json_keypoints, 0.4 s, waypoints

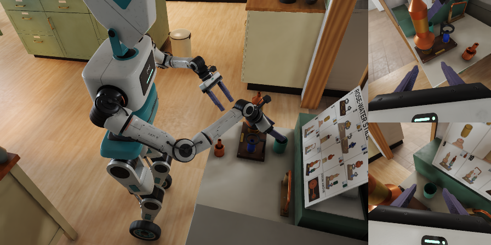R 695 7 145, 62 26 -74, 38 -92 0, 89. L 463 192 135, 60 -35 -72, -50 -87 0, 76. Base. Camera 472 -871 1050, -16 70 -70, 99 15 -8
{"right": {"points": [620.3, -24.0, 233.4, 674.3, 57.3, 145.1, 716.1, -42.9, 145.0]}, "left": {"points": [391.1, 233.7, 221.3, 439.3, 150.3, 135.0, 487.4, 234.0, 135.0]}, "base": [0.0, 0.0, 0.000]}

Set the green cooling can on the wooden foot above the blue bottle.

{"right": {"points": [625.5, -23.5, 194.7, 681.9, 55.1, 105.4, 719.8, -46.6, 105.8]}, "left": {"points": [390.7, 233.7, 221.5, 439.0, 150.3, 135.2, 487.0, 234.0, 135.1]}}
